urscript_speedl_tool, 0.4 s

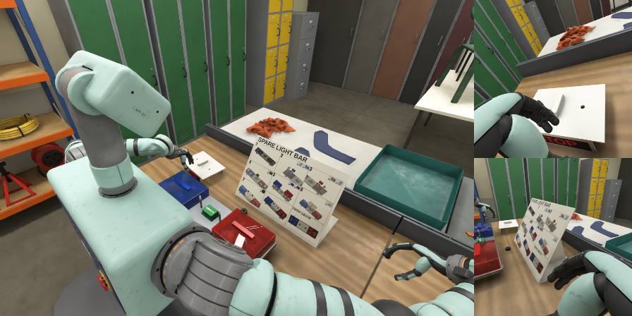R 397 592 355, -70 71 4, 6 0 100, 49, tips 12 8 105, 18 70 106, 3 70 105. L -227 674 901, 32 95 -5, -12 -1 -99, 44, tips 13 -11 105, 18 -68 106, 4 -68 105. Base. Camera 806, -1 57 82, 100 1 0

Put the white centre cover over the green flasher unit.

speedl(in_tool([0.000, 0.000, 0.000, 0.00, 0.00, 0.00]), a=5) # right
rq_move(100) # right
set_thumb([0.000, 0.000, 0.000]) # right
set_index([0.000, 0.000, 0.000]) # right
set_middle([0.000, 0.000, 0.000]) # right
speedl(in_tool([0.003, -0.097, 0.023, 0.25, 0.04, -0.67]), a=5) # left
rq_move(117) # left
set_thumb([0.000, 0.000, 0.000]) # left
set_index([0.000, 0.000, 0.000]) # left
set_middle([0.000, 0.000, 0.000]) # left
set_base([0.000, 0.000, 0.000])
